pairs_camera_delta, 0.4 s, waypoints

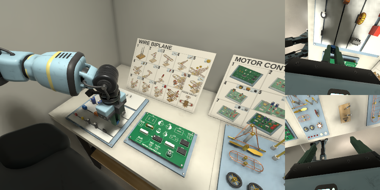R 491 137 98, 0 75 66, 85 34 -39, 110. L -112 106 540, 0 75 66, 51 -57 64, 13. Base. Head 31 41. Camera 492, 0 -75 -66

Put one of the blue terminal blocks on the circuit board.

R: position x=+0 y=+0 z=+0 rotation rx=+0.0 ry=+0.0 rz=+0.1 | L: position x=+79 y=+36 z=-37 rotation rx=-0.1 ry=+0.1 rz=-0.2 grip=-5
